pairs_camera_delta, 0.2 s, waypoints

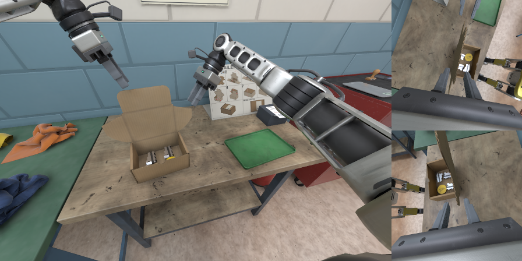R -12 -116 507, -52 79 33, -37 -56 74, 34. L -214 -145 386, 34 67 66, 37 55 -75, 34. Base. Head -13 39. Camera 446, 0 -77 -63

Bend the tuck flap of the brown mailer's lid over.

R: position x=+2 y=-1 z=+2 | L: position x=+2 y=-1 z=+2 | base forward=+0 left=+0 turn_left=+0.1 | head pan=+0.1 tilt=+0.0
